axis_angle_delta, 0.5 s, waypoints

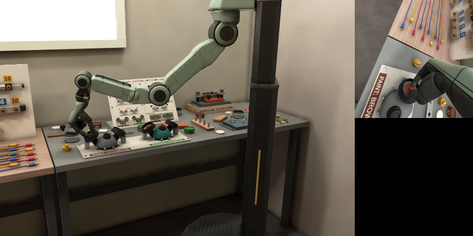R 675 222 80, -39 -32 -87, 87 19 -46, 2, tips 19 41 149, 22 72 150, 8 53 79, -13 50 70. Base. Camera -72 1547 568, 22 -94 -27, -97 -23 0

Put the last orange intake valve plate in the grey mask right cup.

position: 0.6 -2.4 3.5; rotation: 0.02 0.00 1.00 0.5; gripper: 1.2; thumb: 0.0 -0.6 0.0; index: -0.1 0.6 0.0; middle: 0.0 0.1 0.6; ring: 0.0 -0.1 0.7
base: 0.0 0.0 -0.1
